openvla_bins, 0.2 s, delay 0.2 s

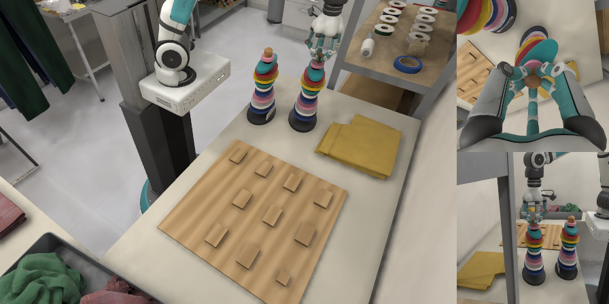R 334 -355 996, 0 66 75, 87 37 -32, 26, tips 0 -21 146, 20 -7 146, 13 17 146, -12 17 146, -20 -6 146. Base. Camera 842, 0 -65 -76

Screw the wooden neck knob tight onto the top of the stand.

129 128 129 128 180 188 18 128 128 128 128 128 128 128 128 128 128 128 128 128 128 128 128 128 128
